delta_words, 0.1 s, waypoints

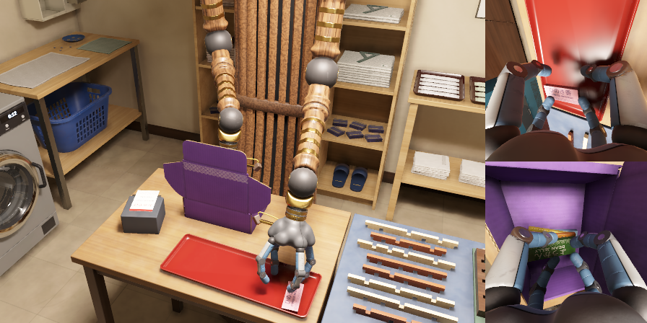R -69 962 1248, -10 96 -26, -91 -19 -37, 41, tips 0 -36 178, 24 0 174, 0 25 174, -37 3 178. L 110 986 918, -18 91 -38, -37 30 88, 83, tips 0 51 179, 51 0 179, 0 -51 179, -52 0 179. Base. Camera 1026, 0 54 84, 100 0 0

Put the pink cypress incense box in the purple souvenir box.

R right 0 ccw 1 close 14t500508497i500500500m500500500r511490495 L right 10 up 30 near 30 ccw 1t500500500i500500500m500500500r501500500 B499500500
